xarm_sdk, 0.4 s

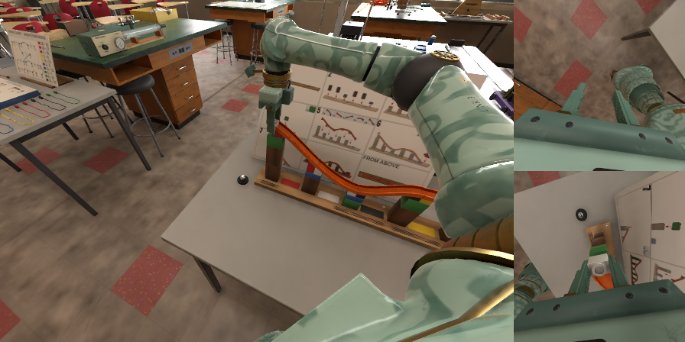R 564 -327 1008, -1 0 -100, 57 -82 -1, 32. L 440 331 1079, 0 0 -100, -43 -90 0, 50. Base. Head -29 46. Camera 155 -40 1328, 60 -34 -72, -49 -87 0
right.set_servo_cartesian([564.0, -327.3, 1007.8, -179.6, 0.4, 34.5])
right.set_gripper_position(249)
left.set_servo_cartesian([440.3, 330.9, 1079.1, 179.8, 0.1, -25.4])
left.set_gripper_position(390)
base.move(0.0, 0.0, 0.0)
head.move(-29.4, 46.2)

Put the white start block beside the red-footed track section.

right.set_servo_cartesian([563.9, -327.8, 997.2, -179.6, 0.5, 34.5])
right.set_gripper_position(150)
left.set_servo_cartesian([440.2, 331.1, 1079.0, 179.9, 0.1, -25.4])
